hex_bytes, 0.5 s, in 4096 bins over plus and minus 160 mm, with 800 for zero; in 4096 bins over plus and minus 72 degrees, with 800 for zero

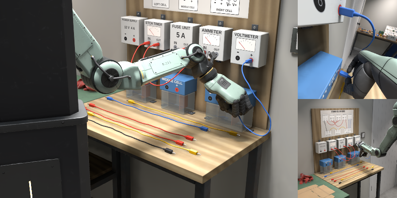R 305 507 1304, 25 92 29, 74 1 -67, 3, tips 17 40 129, 24 72 130, 8 53 86, -13 49 78. Base. Camera 592, 0 33 94, 100 0 0

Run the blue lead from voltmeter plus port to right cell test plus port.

78C8327FA800800800ECB8018127F18008008008037F5839800800800803800802
